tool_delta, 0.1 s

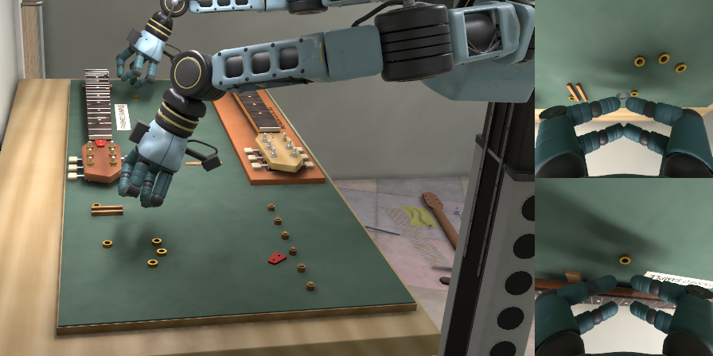R -293 527 1696, -47 85 -25, 47 0 -88, 14, tips 19 -15 109, 19 15 109, -19 15 109, -19 -15 109. L -172 501 1024, -44 89 -11, 22 -2 -98, 5, tips 19 9 109, 19 -12 109, -19 -7 108, -19 7 108. Base. Camera 574, 3 40 92, 100 -7 0

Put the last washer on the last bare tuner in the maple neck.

R500500500500500500501t500500500i500500500m500500500r500500500 L536449469509503517495t500497498i500505497m500502498r500497498 B500500500
